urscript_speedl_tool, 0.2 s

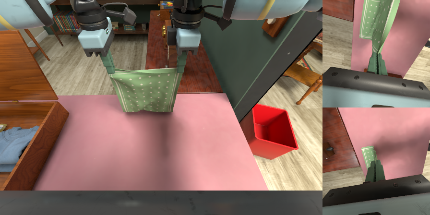R 59 245 348, -1 100 0, 5 0 -100, 2. L -155 247 345, 1 100 1, 3 1 -100, 2. Base. Head 0 52. Camera 535, 0 79 62, 100 0 0

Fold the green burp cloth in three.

speedl(in_tool([0.001, 0.143, 0.109, 0.00, 0.00, 0.00]), a=5) # right
rq_move(255) # right
speedl(in_tool([-0.001, 0.140, 0.106, 0.00, 0.00, 0.00]), a=5) # left
rq_move(253) # left
set_base([0.000, 0.000, 0.00])
set_head([0.00, 0.00])
